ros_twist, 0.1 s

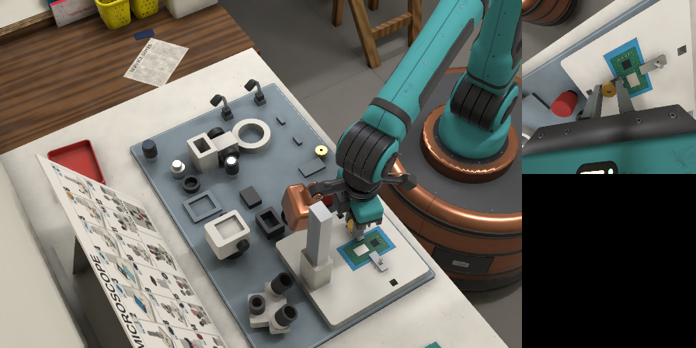R 655 222 55, 0 0 -100, 26 97 0, 25. Camera 1164 743 1183, -30 -51 -80, -85 53 -2

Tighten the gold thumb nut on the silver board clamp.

twist: {linear: {x: 0.002, y: 0.000, z: -0.003}, angular: {x: 0.00, y: 0.00, z: 0.00}}
gripper: {position: 0.000}
